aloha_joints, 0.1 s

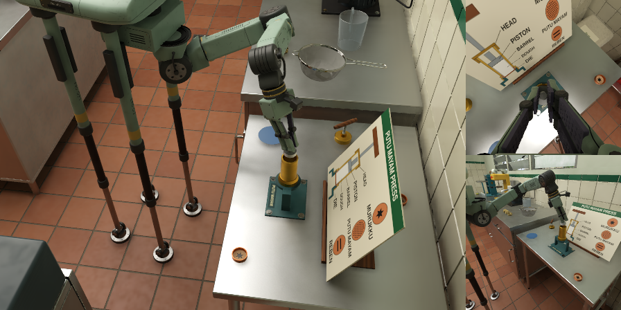R joints -34 108 70 109 88 88 -54, 714 -216 234, 40 -17 -90, -41 -91 -1, 13. Torso joints 604. Base. Camera 986 -1131 1131, -31 64 -70, 91 41 -3
[-0.600, 1.879, 1.217, 1.897, 1.528, 1.530, -0.941, 0.11, 0.604, 0.000, 0.000, 0.000]

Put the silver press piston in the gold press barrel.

[-0.603, 1.875, 1.221, 1.901, 1.532, 1.527, -0.942, 0.06, 0.604, 0.000, 0.000, 0.000]
